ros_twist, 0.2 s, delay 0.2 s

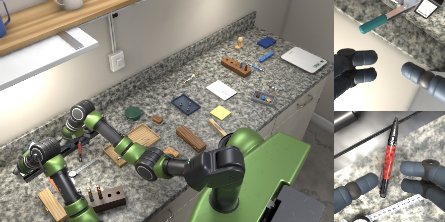R 790 -152 52, 11 -17 -98, -49 -87 9, 24, tips 0 -21 129, 12 20 131, -12 20 131. L 821 63 176, 78 -29 -55, 3 90 -44, 26, tips 0 22 129, 12 -21 130, -12 -21 131. Base. Camera -104 412 1206, 42 -58 -70, -81 -58 -1

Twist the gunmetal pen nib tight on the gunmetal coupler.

right_twist: {linear: {x: 0.013, y: -0.010, z: -0.006}, angular: {x: 0.11, y: -0.01, z: -0.24}}
right_gripper: {position: 0.024}
right_thumb: {thumb_x: 0.000, thumb_y: 0.000, thumb_z: 0.000}
right_index: {index_x: 0.000, index_y: 0.000, index_z: 0.000}
right_middle: {middle_x: 0.000, middle_y: 0.000, middle_z: 0.000}
left_twist: {linear: {x: 0.000, y: 0.000, z: 0.000}, angular: {x: 0.00, y: 0.00, z: 0.00}}
left_gripper: {position: 0.027}
left_thumb: {thumb_x: 0.000, thumb_y: 0.000, thumb_z: 0.000}
left_index: {index_x: 0.000, index_y: 0.000, index_z: 0.000}
left_middle: {middle_x: 0.000, middle_y: 0.000, middle_z: 0.000}
cmd_vel: {linear: {x: 0.000, y: 0.000}, angular: {z: 0.00}}
